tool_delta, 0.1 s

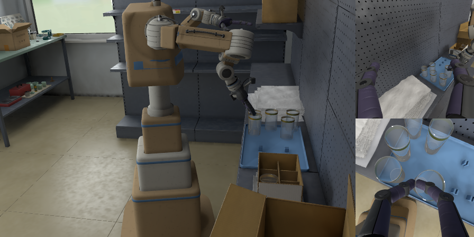R 295 604 1490, 52 85 10, 18 1 -98, 0, tips 0 -5 145, 0 8 146. L 291 298 1870, 58 13 -80, -81 11 -57, 126, tips 0 75 146, 0 -74 147. Base. Camera 723, -2 38 92, 100 5 0

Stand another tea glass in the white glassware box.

R526502460500500500500t500521488i500470481 L500500500 B500500500
